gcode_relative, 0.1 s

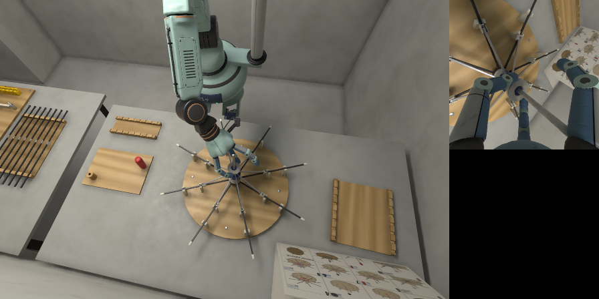R 446 229 169, 20 56 -80, 84 32 43, 71, tips 0 -20 147, 59 34 148, -36 20 146. Base. Camera 789 296 929, -45 -14 -88, -21 98 -5

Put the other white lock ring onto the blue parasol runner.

G91 G1 X0.2 Y-0.3 Z-5.5 A0.0 B0.0 C0.0 S55.2
